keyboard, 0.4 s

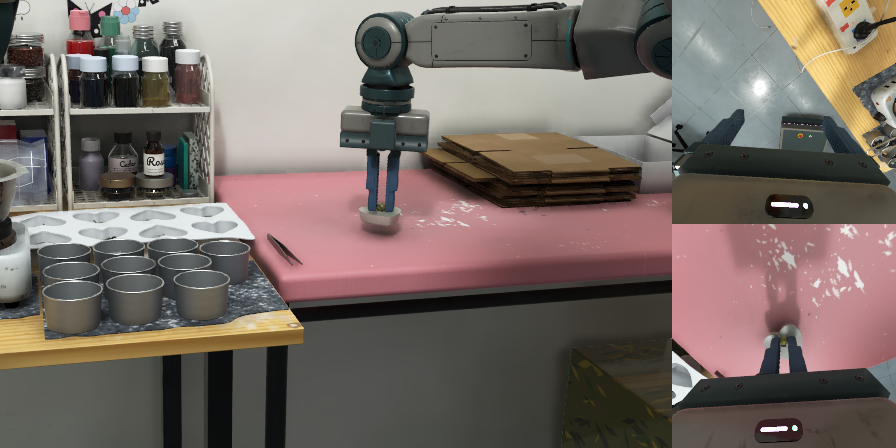R 72 323 1256, 0 100 0, 99 0 -13, 11. L -546 165 702, 0 100 0, 46 0 89, 110. Camera 365, 1 27 96, 100 -4 0

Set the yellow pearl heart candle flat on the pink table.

R> d1 f5 x3
